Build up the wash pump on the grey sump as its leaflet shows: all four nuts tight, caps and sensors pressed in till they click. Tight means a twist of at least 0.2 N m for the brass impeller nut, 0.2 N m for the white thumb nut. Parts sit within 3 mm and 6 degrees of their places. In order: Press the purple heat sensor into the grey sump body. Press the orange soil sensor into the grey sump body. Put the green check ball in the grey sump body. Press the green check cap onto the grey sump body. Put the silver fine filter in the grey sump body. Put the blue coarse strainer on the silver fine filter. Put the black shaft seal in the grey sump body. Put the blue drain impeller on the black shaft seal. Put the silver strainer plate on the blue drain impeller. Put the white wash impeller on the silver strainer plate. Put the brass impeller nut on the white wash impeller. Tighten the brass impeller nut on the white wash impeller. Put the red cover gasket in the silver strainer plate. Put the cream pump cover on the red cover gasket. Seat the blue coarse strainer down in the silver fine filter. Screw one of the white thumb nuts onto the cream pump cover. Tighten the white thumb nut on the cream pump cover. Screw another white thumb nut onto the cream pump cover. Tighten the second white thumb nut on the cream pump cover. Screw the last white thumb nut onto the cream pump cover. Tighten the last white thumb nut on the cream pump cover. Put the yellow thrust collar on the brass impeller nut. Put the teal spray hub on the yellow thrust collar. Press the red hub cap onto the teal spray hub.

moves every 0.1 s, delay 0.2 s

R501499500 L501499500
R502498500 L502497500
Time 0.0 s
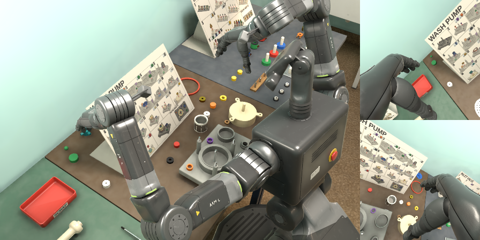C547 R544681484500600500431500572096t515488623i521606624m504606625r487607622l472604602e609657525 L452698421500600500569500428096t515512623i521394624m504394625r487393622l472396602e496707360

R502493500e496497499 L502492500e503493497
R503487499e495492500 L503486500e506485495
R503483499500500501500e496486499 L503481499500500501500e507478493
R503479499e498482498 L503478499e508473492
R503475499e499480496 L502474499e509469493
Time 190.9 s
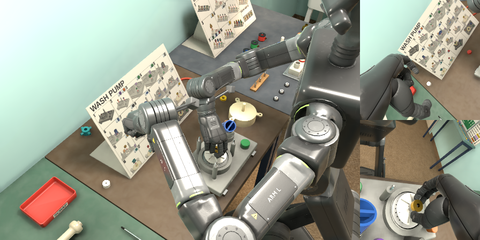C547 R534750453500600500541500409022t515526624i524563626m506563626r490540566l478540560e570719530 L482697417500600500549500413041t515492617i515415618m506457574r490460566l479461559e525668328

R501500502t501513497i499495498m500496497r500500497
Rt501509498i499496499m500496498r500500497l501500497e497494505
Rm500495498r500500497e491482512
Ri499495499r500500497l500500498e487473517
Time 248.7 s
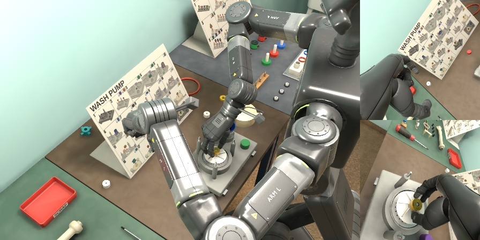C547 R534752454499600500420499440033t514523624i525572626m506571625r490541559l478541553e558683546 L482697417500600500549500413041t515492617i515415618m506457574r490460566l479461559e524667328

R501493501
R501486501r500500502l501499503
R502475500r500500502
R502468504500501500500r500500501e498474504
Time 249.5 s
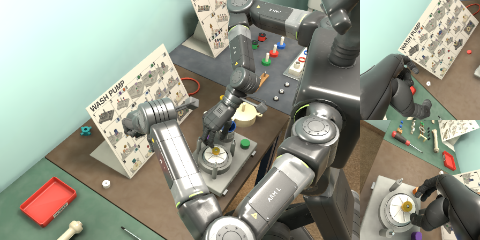C547 R534739459499600500417499445034t515522624i524572625m506571625r490540566l479539559e562672552 L481697417500600500549500413041t515492617i515415618m506457574r490460566l479461559e525667328

R501499501
hold
hold
Rt500493501i500509500m500504500r500500501
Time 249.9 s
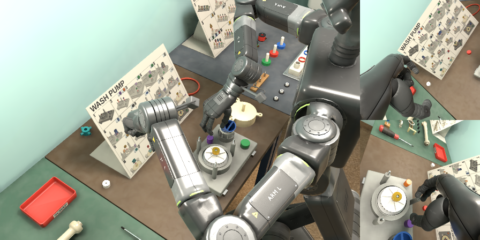C547 R534736464499600500414500450034t515522624i524572625m506571625r490540566l479539559e563671554 L482697418500600500549500413041t515492617i515415618m506457574r490460566l479461559e525667328

Rt499474501i500528498m500518500r499501515l500499504
Rt499457493i499546488m500537495r497524542l499506529
Rt500454484i497543484m498550485r496565545l494540545
Rt499467483m498536486r498587519l488578525
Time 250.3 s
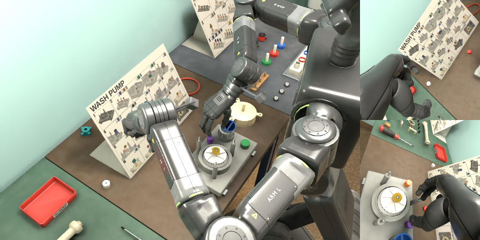C547 R534736464499600501414500450066t514506626i524591625m506583626r489540576l479538562e563671554 L482697417500600500549500413041t515492617i515415618m506457574r490460566l479461559e525667328

Rt498483488i499514491l492579493
Rt501494494m500509494l495543483
Rt502497497r501509495l502512489
R502500503500501500500t502503503i500498502m500498503r501499502l503497503
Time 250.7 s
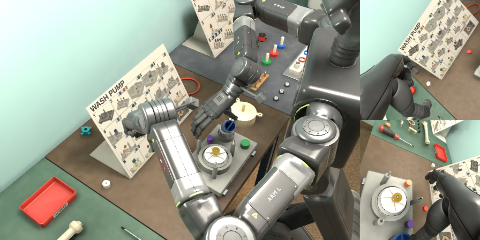C547 R534736464499600501414500450096t513465608i521627609m504626611r487626607l469618592e563671553 L481697417500600500549500413041t515492617i515415618m506457574r490460566l479461559e525667328

R501501515500505500500t500510508i500492507m500494505r500492507l503497503
R501503529500510500500t500510508i500490509r500490508l501498502
R500505543500515501500t500504503i500495504m500494504r500495504l501498502e532502524
R500507550500517501500i500496503m500495504r500497503e538500526
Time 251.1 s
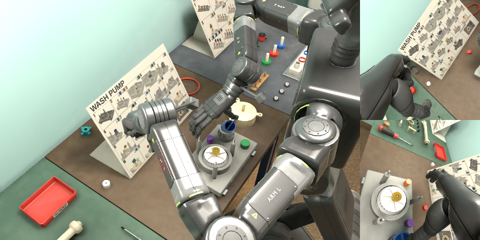C547 R534736467500600501411500454096t515470612i521624612m504625613r488625610l471618591e568672557 L481697417500600500549500413041t515492617i515415618m506457574r490460566l479461559e525667328

R499507554501519501500t500499499i500498501r500499501
R500507553501519500500t500501500l500499501
R500507553501519500500t499500500
R499507554501519500500t500503502i500497502m500498501
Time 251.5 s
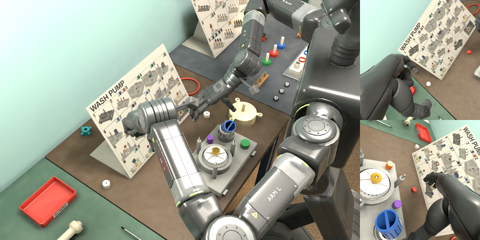C547 R533739487499600501403499477096t515472614i521619616m504620617r488620613l472617592e584672567 L482697418500600500549500413041t515492617i515415618m506457574r490460566l479461559e525667328

R499506554501519500500t500501501i499500500m499500500e537498512
R499507555501519500500i500501500m500501500e535496510
R499507554501519501500i500502499e531496507
R499507554501519501500
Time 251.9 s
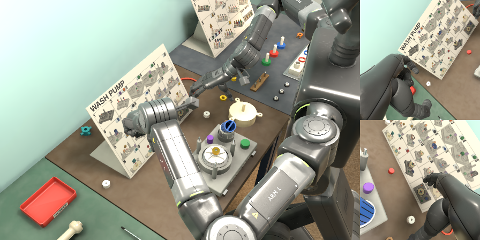C547 R533743509500600502400499503096t515475615i521618617m504619618r488620613l472617593e600672573 L482697418500600500549500413041t515492617i515415618m506457574r490460566l479461559e525668328

R499507553501519500500
R499507553501519500500
R498507553501519500500
R496508552501519500500
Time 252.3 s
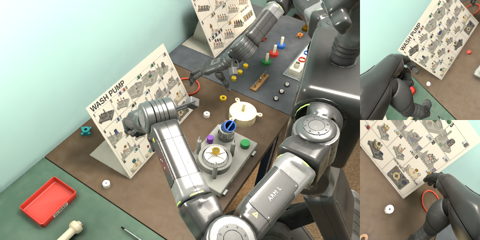C547 R532746531500600503405499530096t515474615i521619616m504620618r488620613l472616593e611671575 L482697418500600500549500413041t515492617i515415618m506457574r490460566l479461559e525667328

R490512550501519500500e499501500
R483517546501519500500e486502499
R473521535501519500500
R467524524501518500500
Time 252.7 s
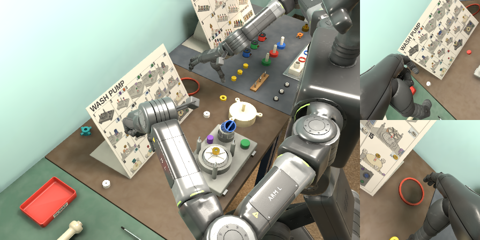C547 R529750552501600504416499554096t515474615i521619616m504620618r488620613l472616593e611672575 L482697418500600500549500413041t515492617i515415618m506457574r490460566l479461559e525667328

R467525514501516500500
R472523508501513501500
R481520504501509501500
R490517501501505500500
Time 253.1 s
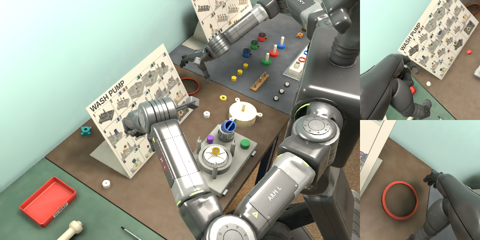C547 R517760562502600504432499573096t515474615i521619616m504620618r488620613l472616593e596678571 L481697418500600500549500413041t515492617i515415618m506457574r490460566l479461559e525667328

R497510500e490504496
hold
hold
hold
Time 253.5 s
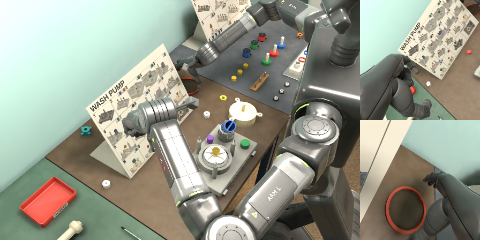C547 R513766563503600504437498577096t515474615i521619616m504620618r488620613l472616593e591680569 L482697418500600500549500413041t515492617i515415618m506457574r490460566l479461559e525667328

hold
hold
R500499499
hold
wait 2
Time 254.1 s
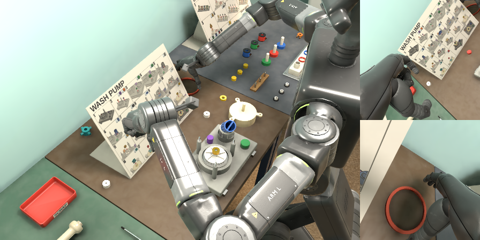C547 R512766563502600505436498577096t515474615i521619616m504620618r488620613l472616593e591680569 L482697418500600500549500413041t515492617i515415618m506457574r490460566l479461559e525667328

R499510499t500504503i500494504m500494504r500495503l500496504
R498519498500500501500t500505503
R499521498r500495503l500496504
R500515499t500503501r500498502
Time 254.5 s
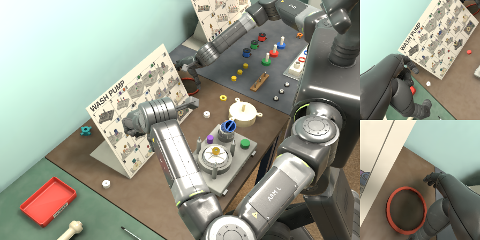C547 R512769562502600505436498577096t515476617i521616618m504617620r488618615l471614595e590683568 L482697418500600500549500413041t515492617i515415618m506457574r490460566l479461559e525667328

R501508499
R501502500t500500499i500499501m500499500
Rt500498500i500499500m500500499
Rt500500501i500495502m500496502r500497502l500493505
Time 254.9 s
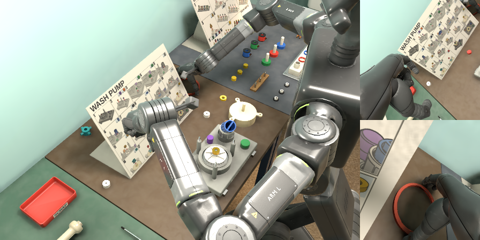C547 R512775562502600505436498577096t515480619i521613620m504614622r488615617l472610598e589685567 L482697418500600500549500413041t515492617i515415618m506457574r490460566l479461559e525667328

Rt500507504i500493504m500495503r500494503
Rt500508504i500496503r500494503
Rt500507503i500496502m500495502r500494502
Rt500503501i500498501m500499500r500494501l500499501
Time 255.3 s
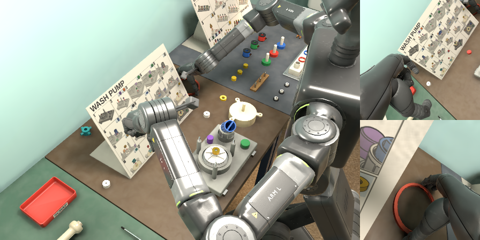C547 R511775562502600505436497577096t515483621i521609623m504610624r488610620l472604603e589685567 L482697418500600500549500413041t515492617i515415618m506457574r490460566l479461559e525667328

Rt501501500
hold
hold
Rt500502500
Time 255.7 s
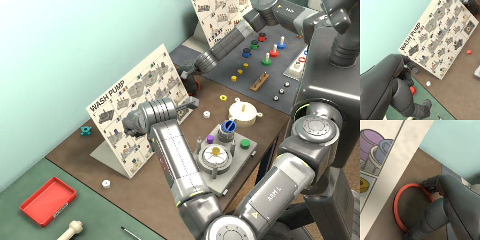C547 R511775562501600505436497577096t515484621i521608623m504608624r488604621l472602604e589685567 L482697418500600500549500413041t515492617i515415618m506457574r490460566l479461559e525667328

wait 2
R501500500
R501501500
R501502500
R501503500
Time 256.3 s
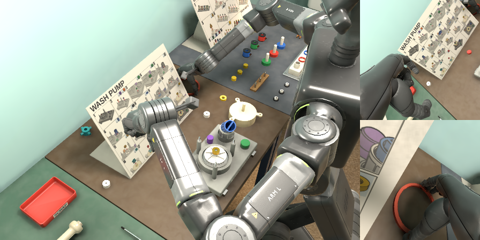C547 R511775562501600505436497577096t515484621i521608623m504608624r488604621l472602604e589685567 L482697418500600500549500413041t515492617i515415618m506457574r490460566l479461559e525667328

hold
R501503500
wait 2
R501502500
R501500500
hold
R501499500
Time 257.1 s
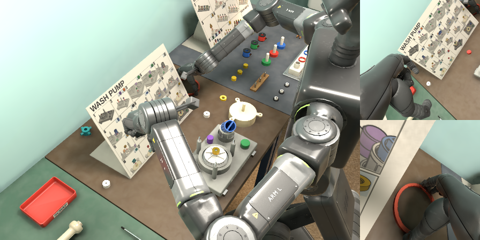C547 R511775562501600505437497577096t515484621i521608623m504608624r488604621l472602604e589685567 L482697418500600500549500413041t515492617i515415618m506457574r490460566l479461559e525667328

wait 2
R501498500
R501496500
R501493500
R503488500e502491503
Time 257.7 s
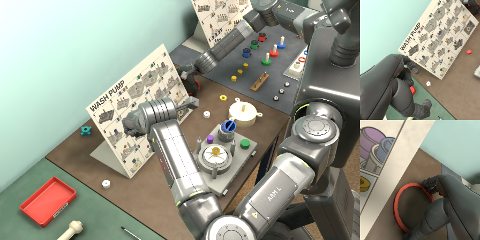C547 R511775562502600505436497577096t515484621i521608623m504608624r488604621l472602604e589685567 L482697418500600500549500413041t515492617i515415618m506457574r490460566l479461559e525667328

R513480497500501500500
R526473493499502500500
R537466487499503500500
R541462481500503500500
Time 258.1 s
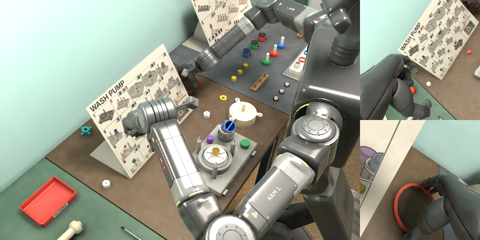C547 R515769561502600505437497578096t515484621i521608623m504608624r488604621l472602604e594681570 L481697418500600500549500413041t515492617i515415618m506457574r490460566l479461559e525667328

R535463466500504500500e516487506
R526469451500504500500e495492500
R514478440500504499500
R507484435500504499500
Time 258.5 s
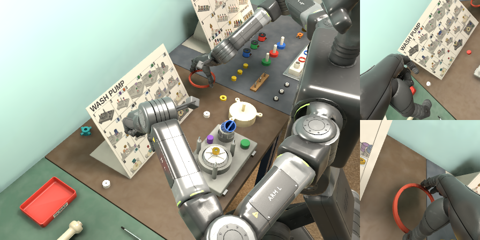C547 R529755551501600504441497581096t515484621i521608623m504608624r488604621l472602604e601676572 L482697418500600500549500413041t515492617i515415618m506457574r490460566l479461559e525667328

R502487433500504499500
R502488432500504499500e444516473
R502488432499503500500e440510465
R503488431499503500500e434497456
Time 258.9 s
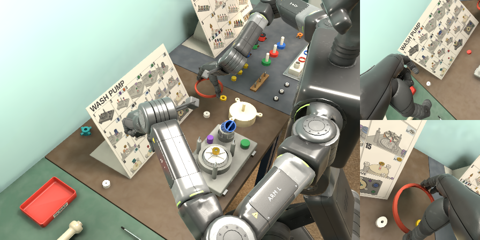C547 R532748525501600505446497584096t515484621i521608623m504608624r488604621l472602604e582681565 L482697418500600500549500413041t515492617i515415618m506457574r490460566l479461559e525667328

R502488433500504500500e432483449
R502487434500504499500e435474439
R502487434500504499500e443473433
R503487434500504500500e452473428
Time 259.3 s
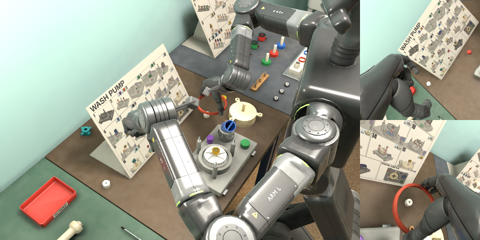C547 R533743498501600504450497587096t515484621i521608623m504608624r488604621l472602604e556676545 L482697418500600500549500413041t515492617i515415618m506457574r490460566l479461559e525667328

R503489438500504500500e464478430
R504489441500503500500e476498440
R503491447499503500500e485510449
R503495455499503500500e490508457
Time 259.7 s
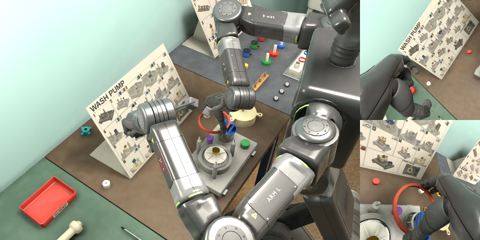C547 R533739471501600505455496589096t515484621i521608623m504608624r488604621l472602604e540669517 L481697417500600500549500413041t515492617i515415618m506457574r490460566l479461559e524668328

R502504468
R502512480
R501517491e501518490
R500518498e502519498
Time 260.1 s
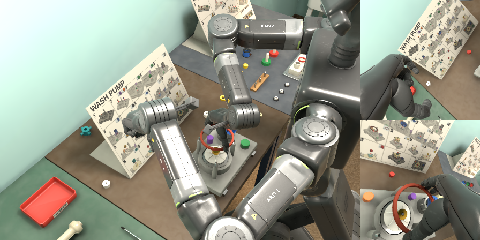C547 R534739455502600505458496591096t515484621i521608623m504608624r488604621l472602604e538673503 L482697417500600500549500413041t515492617i515415618m506457574r490460566l479461559e524668328

R501518501e503520499
R501519501e503519499
R501517500e504519499
R501518500e505520499
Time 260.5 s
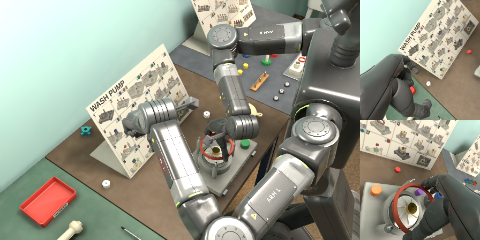C547 R534746453502600504458497591096t515484621i521608623m504608624r488604621l472602604e539681502 L482697418500600500549500413041t515492617i515415618m506457574r490460566l479461559e524668328

R501518501e505519500
R501517501e505517500
R501510501e503511499
hold
